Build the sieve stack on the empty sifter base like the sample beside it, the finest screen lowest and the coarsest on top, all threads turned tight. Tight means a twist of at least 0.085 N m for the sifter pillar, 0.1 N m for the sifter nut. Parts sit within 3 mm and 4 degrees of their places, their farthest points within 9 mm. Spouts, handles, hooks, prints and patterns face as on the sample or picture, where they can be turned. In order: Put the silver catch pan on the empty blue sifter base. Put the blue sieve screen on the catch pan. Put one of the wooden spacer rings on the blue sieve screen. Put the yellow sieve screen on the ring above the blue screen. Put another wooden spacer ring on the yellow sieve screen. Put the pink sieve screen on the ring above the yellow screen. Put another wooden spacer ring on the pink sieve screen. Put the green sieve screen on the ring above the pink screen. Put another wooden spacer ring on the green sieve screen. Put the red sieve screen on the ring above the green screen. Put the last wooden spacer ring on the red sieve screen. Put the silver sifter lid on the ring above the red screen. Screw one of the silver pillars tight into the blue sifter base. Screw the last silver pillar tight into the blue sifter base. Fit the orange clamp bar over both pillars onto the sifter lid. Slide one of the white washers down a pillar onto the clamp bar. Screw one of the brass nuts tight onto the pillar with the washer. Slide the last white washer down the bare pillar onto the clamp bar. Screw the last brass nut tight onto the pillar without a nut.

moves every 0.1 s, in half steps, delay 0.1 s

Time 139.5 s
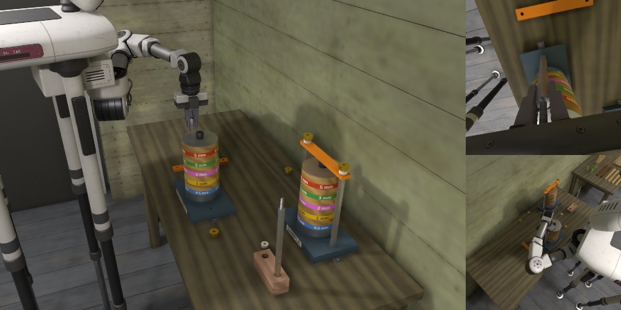C529 R462665600499600499593501537016e394605660

hold
hold
hold
R500498500
R500498498500508498500
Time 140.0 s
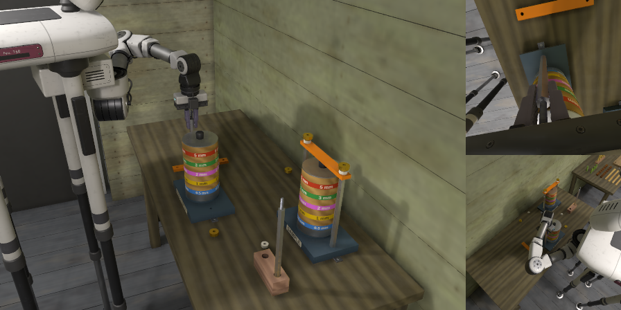C529 R462665600499600500593501537016e394605660

R500500498500544498500e502532510
R500500498500586498500
R500500500500610498500
R500500500500616498500
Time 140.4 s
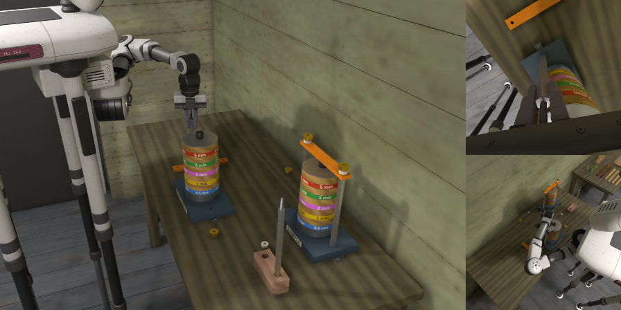C529 R462665600500600500600500499016e396610661

R500500500500616498500
R500500500500616498500
R500500498500616498500e503522503
R500498498500616498500
